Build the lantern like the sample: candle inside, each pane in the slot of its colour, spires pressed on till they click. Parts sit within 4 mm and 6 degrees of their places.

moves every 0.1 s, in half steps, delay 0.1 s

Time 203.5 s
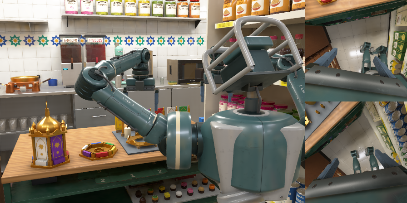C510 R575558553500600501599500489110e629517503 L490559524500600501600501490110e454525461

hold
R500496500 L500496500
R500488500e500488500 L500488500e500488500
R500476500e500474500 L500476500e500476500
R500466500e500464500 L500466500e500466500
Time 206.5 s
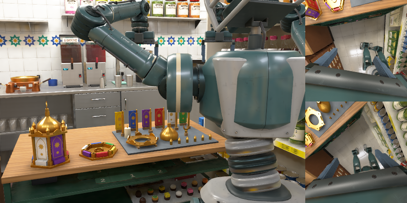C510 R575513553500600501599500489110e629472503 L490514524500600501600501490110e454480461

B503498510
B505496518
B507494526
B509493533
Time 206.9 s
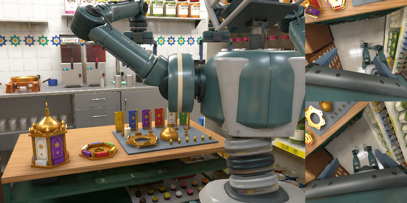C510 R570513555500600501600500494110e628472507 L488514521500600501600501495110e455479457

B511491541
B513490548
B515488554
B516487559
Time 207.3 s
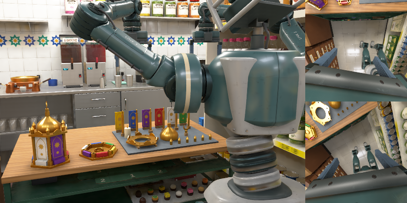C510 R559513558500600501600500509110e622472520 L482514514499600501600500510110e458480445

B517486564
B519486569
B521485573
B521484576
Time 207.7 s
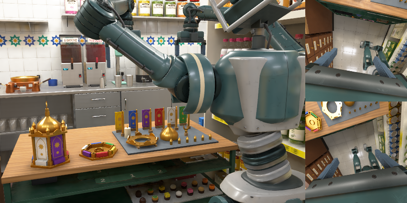C510 R543513560500600501596500527110e614472532 L476514502499600501596500528110e464480433

B522484579
B522484580
B523483581
B523483581
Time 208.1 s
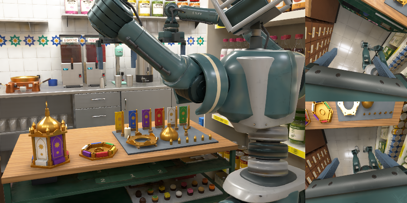C510 R522513559500600501587500550110e598472548 L471514486499600501586500551110e476480416

B522484580
B521484578
B521484575
B520485572
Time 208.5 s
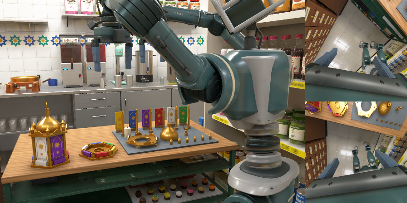C510 R500513551500600501570500572110e573472563 L470514467499600500569500572110e497480400

B519486568
B517487563
B516488558
B514489552
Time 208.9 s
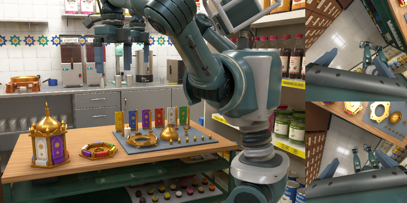C510 R487513543499600500556500583110e559472567 L473514455499600500555500583110e509480394

B512490545
B510491539
B509493532
B507495524
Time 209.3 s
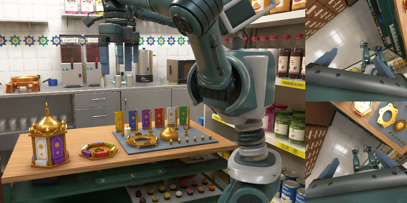C510 R478513535499600500544500590110e545472569 L476514446499600500543500590110e521480391

B504497515
B502498507
B500499502
B500500502
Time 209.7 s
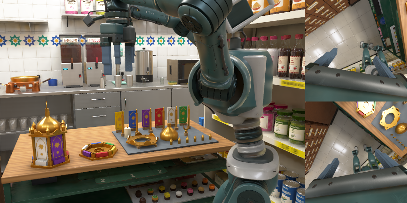C510 R476513533499600500541500591110e540472569 L477514444499600500540501592110e526479390

B501500503
B502499505
B502498507
B502498509
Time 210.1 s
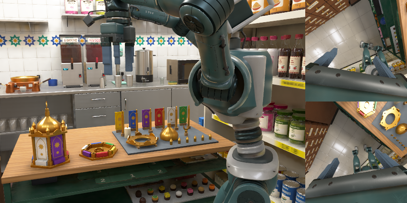C510 R474513532499600500539500592110e539472569 L477514443499600500538501592110e527479390

B502498510
B503497511
B504497512
B504497513
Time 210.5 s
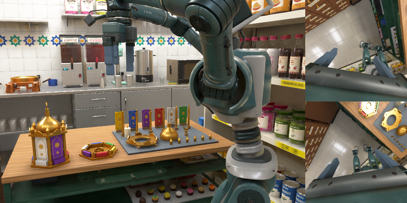C510 R473513530499600500537500593110e537472569 L479514441499600500536500593110e529479390

B504497514
B504497515
B504496516
B504496517
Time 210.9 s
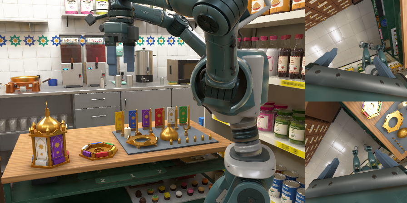C510 R470513527499600500532500595110e532472569 L480514438499600500532501595110e533479389

B504496517
B504496517
B505496517
B505497517
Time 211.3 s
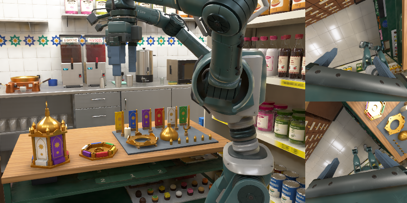C510 R468513523499600500527500596110e527472569 L482514435499600500526500596110e537479389

B505497516
B504496516
B504496516
B504497515
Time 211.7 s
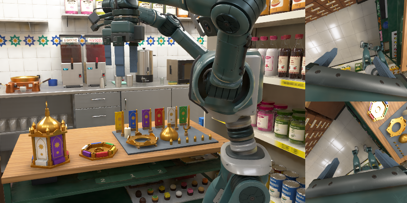C510 R465513519499600500522500598110e521472568 L484514432499600500521501598110e543479389

B504497514
B503497513
B503497512
B503498510
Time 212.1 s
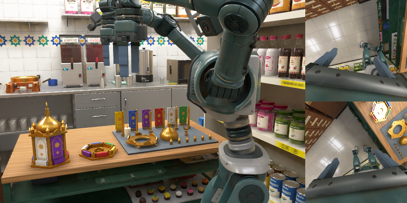C510 R464513516499600500518500598110e518472567 L486514430499600500517500599110e546479389

B502498509
B502498508
B502499507
B501499505
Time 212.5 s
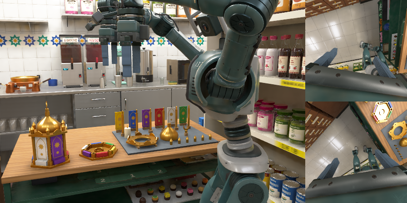C510 R463513514499600500515500599110e516472567 L487514429499600500514501599110e548479390

hold
hold
B501500501
hold
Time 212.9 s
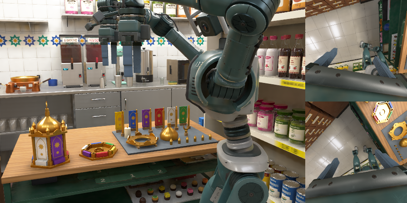C510 R462513514499600500515500599110e515472566 L488514429499600500514501599110e549479390

B500500501
B500499502
B501499503
B501499503
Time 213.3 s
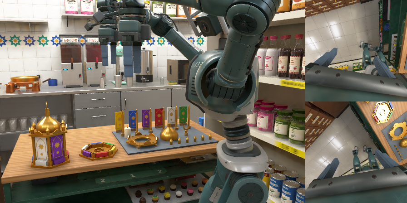C510 R462513513499600500514500599110e514472566 L488514428499600500513501599110e549479390

B501499503
B501499504
B501499505
B501499505
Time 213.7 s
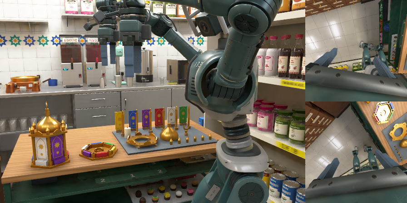C510 R462513513499600500513500599110e513472566 L488514428499600500512501599110e550479390

B502499506
B502499506
B502499506
B502498507
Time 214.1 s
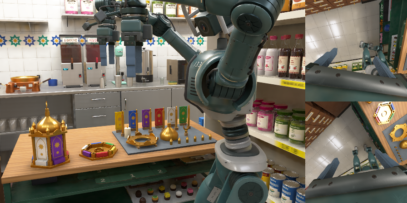C510 R461513511499600500511500599110e512472565 L489514427499600500510501599110e552479390

B502498508
B502498508
B502499507
B502499508
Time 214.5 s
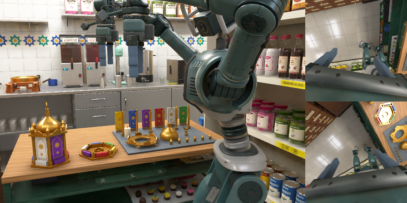C510 R460513509499600500509500600110e510472565 L490514426499600500508501600110e554479390

B502498508
B502498508
B502498508
B502498509
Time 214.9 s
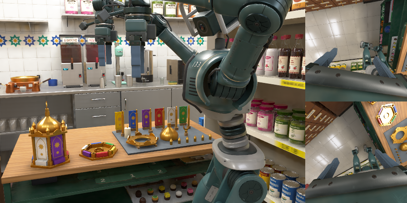C510 R459513507499600500507500600110e507472564 L492514425499600499506501600110e556479391

B502498509
B502498509
B503498509
B503498509
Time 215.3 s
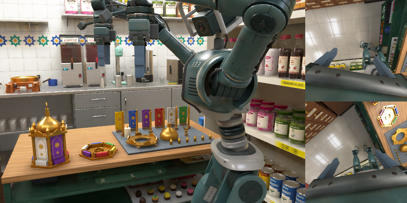C510 R459513505499600500504500600110e505472563 L493514423499600500503501600110e558479391

B502498508
B502498508
B502498508
B502498508
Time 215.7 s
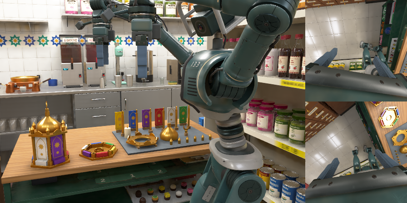C510 R458513503499600500501500600110e502472562 L495514422499600499500501600110e561479392

B502498508
B502499507
B502499507
B502498507
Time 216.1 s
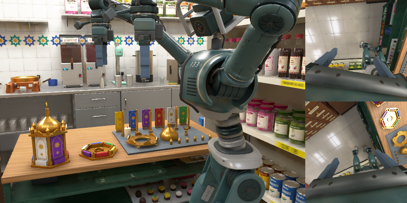C510 R457513501499600500499500600110e501472561 L496514421499600499498501600110e562479392

B502498506
B501499506
B501499506
B501499505
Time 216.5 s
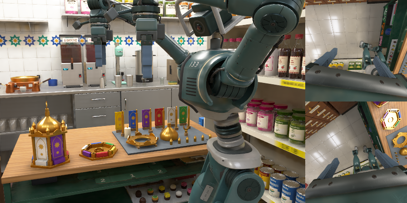C510 R456513499499600500497500600110e499472561 L497514420499600499496501600110e564479393

B501499504
B501499504
B501499503
B501499503
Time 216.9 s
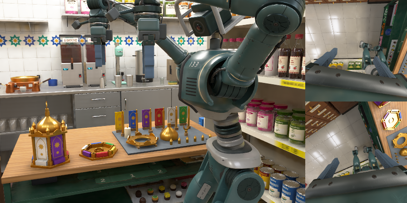C510 R456513498499600500495500600110e498472560 L498514420499600499494501600110e565479393

hold
B501500502
hold
hold
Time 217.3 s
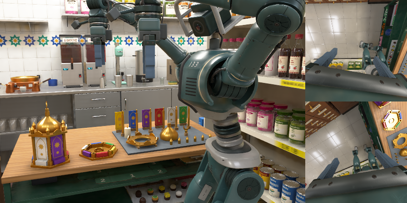C510 R456513498499600500495500600110e497472560 L498514419499600499494501600110e566479393

B500500501
B501499504
B502498508
B503497512
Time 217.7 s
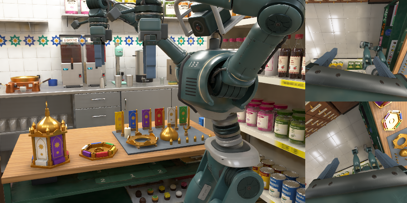C510 R456513497499600500494500600110e496472559 L498514419499600499493501600110e567479394

B504497514
B504497515
B504497515
B504497514
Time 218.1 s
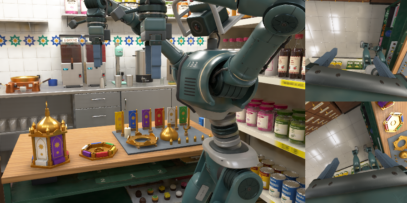C510 R455513493499600500490500599110e493472558 L501514417499600499489501599110e569479395

B503497512
B502497509
B501498506
hold
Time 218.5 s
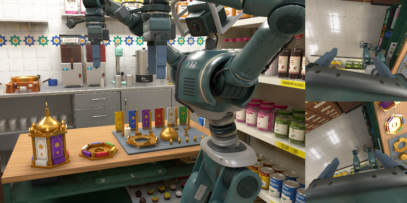C510 R454513491499600500486500599110e490472556 L503514416499600499485501599110e572479396

hold
hold
hold
R501502498498500499500
R501502492493502497500
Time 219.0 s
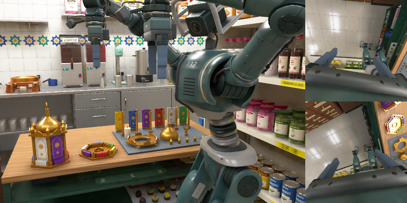C510 R454513490499600500486500599110e490472556 L503514416499600499485501599110e573479396

R504504484489504496500
R506506479483506493500
R509506473478508491500e493504517
R508504469475510488500e493504519
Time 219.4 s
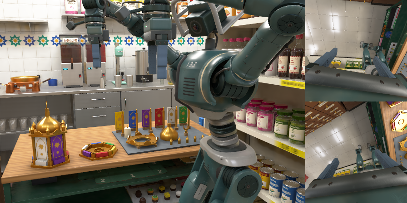C510 R455514487502600491489509599110e488473558 L503514416499600499485501599110e573479396

R510500463471512486500e489506522
R512496460466514482500e487510527
R513490456463518479500e485514531
R514482454460524475500e484514535
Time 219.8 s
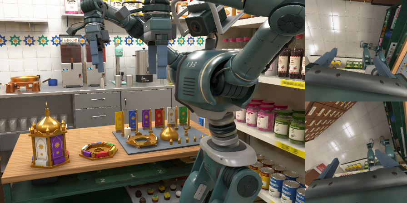C510 R458514478513593465503535594110e485476564 L503514416499600499485501599110e573479396

R512472453455526471500e485514537
R509464456453528466500e484520541
R503452460454532460500e483522543
R496442466453536455500e484524545
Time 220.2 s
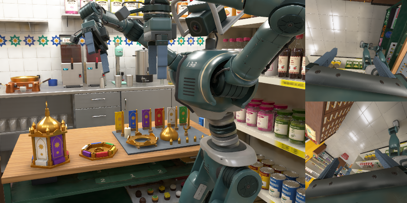C510 R461507468522571433532559574110e482479572 L503514416499600499485500599110e573479396

R486436475453540451500e485526548
R474430485453542445500e487528549
R460426497453544440500e489528549
R448430511453546434500e490532552
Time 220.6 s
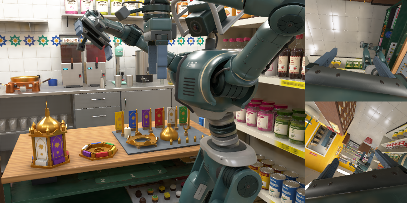C510 R456492463518533407574557535110e479485583 L503514416499600499485500599110e573479396

R435438528455546430500e494534553
R422448544456548426500
R412464559458548423500
R406482574459548421500
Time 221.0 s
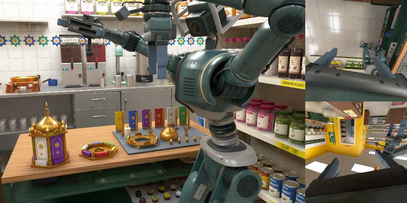C510 R443480469494500400598518494110e478491592 L503514416499600499485500599110e573480396

R405506587461550420500
R408528599464550419500
R412550611466552419500e513538555
R420572625469554421500e516540556
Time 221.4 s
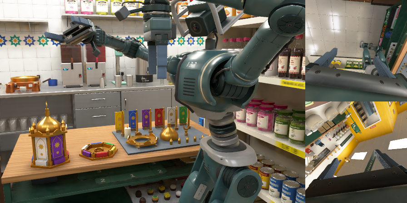C510 R423481488453488413580452463110e479499604 L503514416499600499485500599110e573480396

R428592641475556423500e524540559
R443608658480558425500e531542562
R460624676489558426500e539544565
R479634696496558429500e549544567
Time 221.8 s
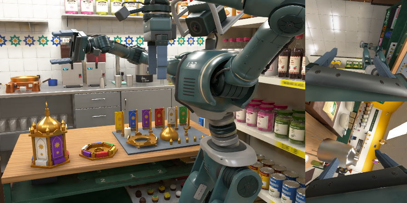C510 R407500520419512442519412456110e485508618 L503514416499600499485500599110e573480396

R503636708503554432500e560546570
R528628703511546435500e565540563
R552614693514536439500e570530556
R568600680514526443500e576526552
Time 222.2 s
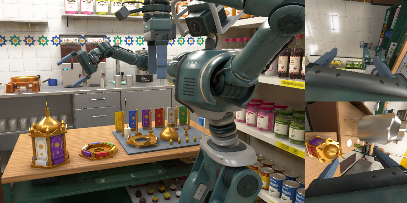C510 R409533569423561480449423461110e502520636 L503514416499600499485500599110e573479396

R581586668515518446500e573518542
R590572657516512448500e573514538
R596558648515506452500e572510531
R599544639512500455500
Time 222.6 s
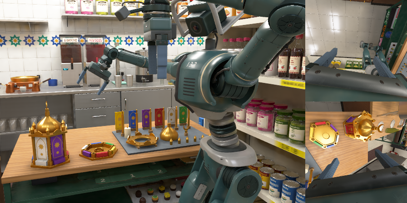C510 R428551605452588496419454463110e519523645 L503514416499600499485500599110e573479396

R596532627510496459500
R588522609508494464500
R579514592506494470500
R570510578503492475500
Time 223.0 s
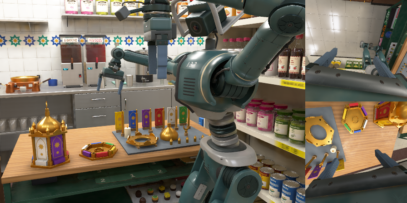C510 R447558629477597500411479460110e529524648 L503514416499600499485500599110e573480396

R563506564502492479500
R553502551500494483500
R545500539499496487500
R536498529500496489500e518492499
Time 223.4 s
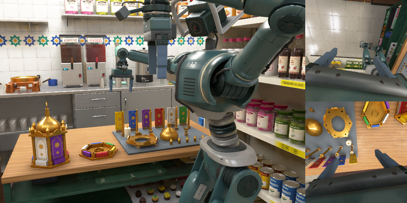C510 R462559644495600500411496454110e539523649 L503514416499600499485501599110e573480396

R524498520501498492500e511490500
R513500512500500496500
R505500504
hold
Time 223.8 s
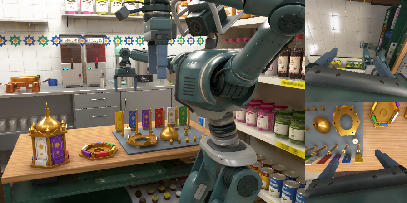C510 R467559648500600500412500453110e540522649 L503514416499600499485501599110e573479396

R500500500
hold
R500502500500500500460
R500518500500500500460
R500540500500500500460
R499562502500500500460
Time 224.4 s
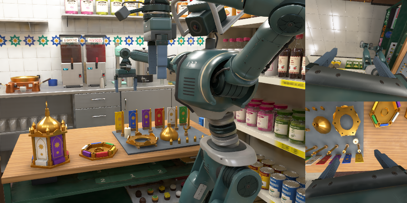C510 R467560648500600500412500453101e541522649 L503514416499600499485501599110e573479396

R501578503500500500468
R502586501
R502590501
R501592503
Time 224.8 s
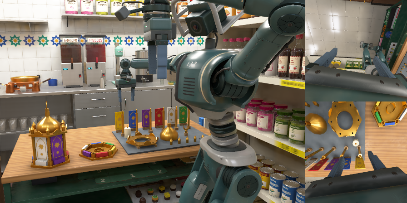C510 R467579649500600500412500453061e542521649 L503514416499600499485501599110e573479396

R499592502
R500584500501498498500
R502572501
R502556501
